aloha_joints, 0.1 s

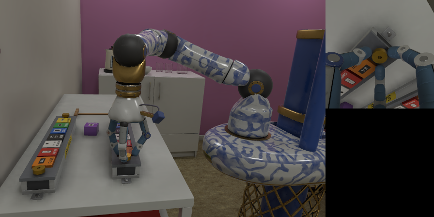R joints 31 70 89 98 109 -86 -126, 516 150 926, 1 -1 -100, 98 20 1, 30, tips 0 -23 147, 20 11 146, -20 12 146. Torso joints 511. Base. Camera 601 731 1214, -28 -92 -28, -96 27 6
[0.538, 1.217, 1.548, 1.706, 1.907, -1.503, -2.191, 0.21, 0.000, -0.023, 0.147, 0.020, 0.011, 0.146, -0.020, 0.012, 0.146, 0.511, 0.000, 0.000, 0.000]

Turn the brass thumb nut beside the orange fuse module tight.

[0.534, 1.266, 1.589, 1.700, 1.868, -1.554, -2.693, 0.21, 0.000, -0.023, 0.147, 0.020, 0.011, 0.146, -0.020, 0.011, 0.146, 0.509, 0.000, 0.000, 0.000]
